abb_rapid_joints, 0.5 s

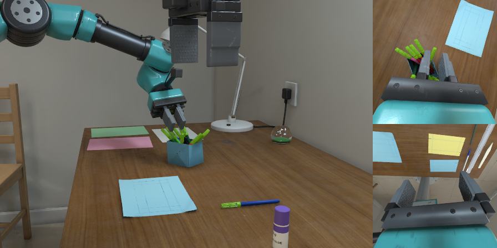R joints -5 29 92 -23 63 16, 639 -312 314, 1 0 -100, -1 -100 0, 94. L joints 3 67 45 33 70 72, 817 167 119, 5 -77 -63, -100 1 -9, 21. Camera 407 -750 327, 42 88 -21, 90 -43 0
T_ROB_R: MoveAbsJ [-4.9,28.6,91.6,-22.7,62.9,16.3], vmax, fine, tool0;
T_ROB_R: g_MoveTo 94.0;
T_ROB_L: MoveAbsJ [3.2,66.7,44.6,32.8,70.5,71.7], vmax, fine, tool0;
T_ROB_L: g_MoveTo 20.6;

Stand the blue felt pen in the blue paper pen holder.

T_ROB_R: MoveAbsJ [-8.3,36.7,95.4,-31.7,46.6,34.8], vmax, fine, tool0;
T_ROB_R: g_MoveTo 34.5;
T_ROB_L: MoveAbsJ [5.6,58.6,47.0,31.7,76.4,72.8], vmax, fine, tool0;
